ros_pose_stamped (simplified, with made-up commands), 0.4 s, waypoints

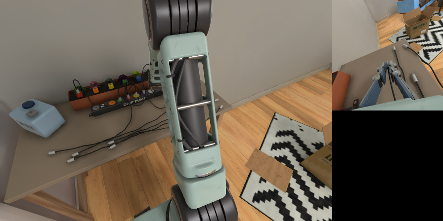R 476 -304 851, 9 -80 -60, -99 0 -15, 11. Base. Camera -7 100 1347, 63 -30 -71, -43 -90 0
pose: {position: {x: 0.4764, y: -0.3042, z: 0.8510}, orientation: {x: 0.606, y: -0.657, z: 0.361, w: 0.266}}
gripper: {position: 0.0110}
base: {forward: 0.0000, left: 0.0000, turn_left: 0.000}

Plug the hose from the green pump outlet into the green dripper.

pose: {position: {x: 0.4957, y: -0.2405, z: 0.9020}, orientation: {x: 0.472, y: -0.803, z: 0.326, w: 0.165}}
gripper: {position: 0.0000}
base: {forward: 0.0001, left: 0.0000, turn_left: 0.000}
